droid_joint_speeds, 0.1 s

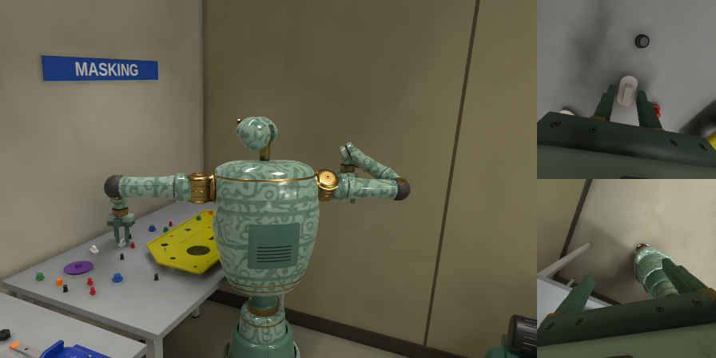R joints 134 100 -104 131 -137 145 -124, 284 -428 242, -1 0 -100, -98 -18 1, 110. L joints 95 80 -113 79 -107 78 -39, 409 579 27, 0 0 -100, -26 -97 0, 34. Torso joints 334. Base. Camera -1403 291 794, 95 -20 -26, -20 -98 3

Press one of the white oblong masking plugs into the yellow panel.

[0.00, 0.00, 0.00, 0.00, 0.00, 0.00, 0.00, 0.00, 0.00, 0.00, 0.00, 0.00, 0.00, 0.00, 0.00, 1.00, 0.000, 0.000, 0.000, 0.00]
